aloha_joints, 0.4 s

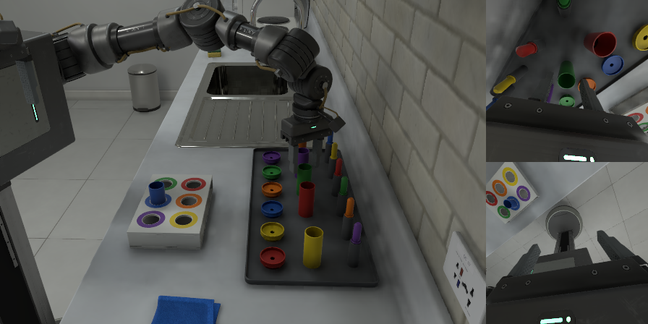R joints 146 22 -84 126 -74 57 -154, 295 -113 342, 0 0 -100, 0 -100 0, 110. L joints 108 16 -134 48 -72 38 82, 677 327 88, 0 0 -100, -64 -77 0, 51. Torso joints 717. Base. Camera 909 -556 606, -35 80 -49, 92 40 -2
[1.885, 0.282, -2.330, 0.845, -1.251, 0.663, 1.427, 0.46, 2.541, 0.385, -1.460, 2.204, -1.284, 0.989, -2.681, 1.00, 0.717, 0.000, 0.000, 0.000]

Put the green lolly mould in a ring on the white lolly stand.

[1.851, 0.293, -2.310, 0.856, -1.230, 0.626, 1.442, 0.28, 2.541, 0.384, -1.459, 2.204, -1.284, 0.989, -2.681, 1.00, 0.717, 0.000, 0.000, 0.000]
